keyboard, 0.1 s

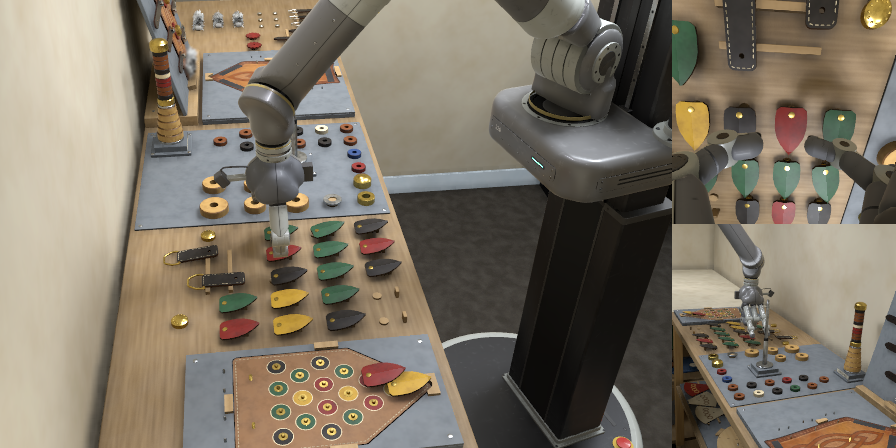R -92 807 1069, 1 100 0, -14 0 99, 40, tips 0 -33 158, 30 125 157, 0 31 160, -30 123 159. Base. Camera 861, 1 59 81, 100 -2 0

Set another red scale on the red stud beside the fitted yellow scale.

-
